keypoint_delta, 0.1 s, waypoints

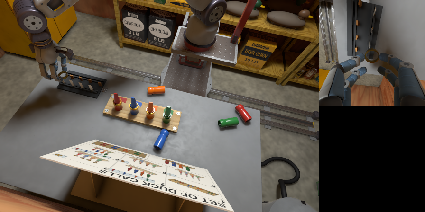R -371 614 524, -6 100 0, -7 0 -100, 32, tips 18 -23 147, 18 25 146, -18 21 146, -18 -21 147. Camera 1583, 5 85 53, 100 -6 0

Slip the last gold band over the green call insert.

R533491488502499496502499505t500501500i500498499m500499500r500500500
